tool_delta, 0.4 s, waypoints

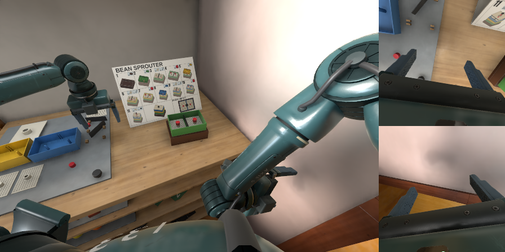R 249 397 184, 91 33 25, 24 -91 33, 110. L -328 357 420, -4 99 10, 93 0 36, 101. Base. Camera 490, 0 67 74, 100 0 0

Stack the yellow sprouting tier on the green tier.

R500500500 L519351515501506494500 B500500500
